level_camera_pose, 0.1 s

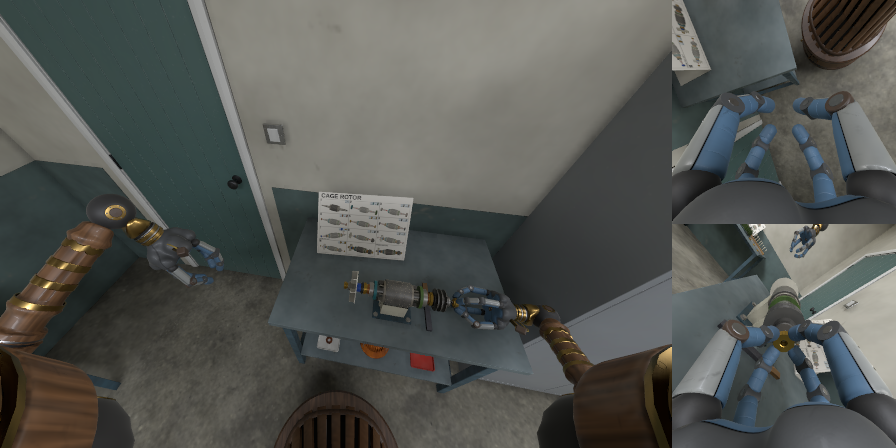R 442 783 353, -98 0 17, 17 -18 97, 25, tips 0 -23 178, 23 0 178, 0 22 178, -22 0 177. L -396 608 378, 42 91 0, 25 -12 -96, 42, tips 0 31 179, 31 0 179, 0 -31 179, -31 0 179. Base. Head 0 46. Camera 895, 0 72 69, 100 0 0
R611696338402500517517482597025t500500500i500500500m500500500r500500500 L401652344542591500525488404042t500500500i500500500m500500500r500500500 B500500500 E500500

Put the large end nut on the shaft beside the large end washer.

R609696338402500517517482597011t500514492i480499489m500479488r520501488 L401652344543590500525488404043t500499500m500499500 E499501
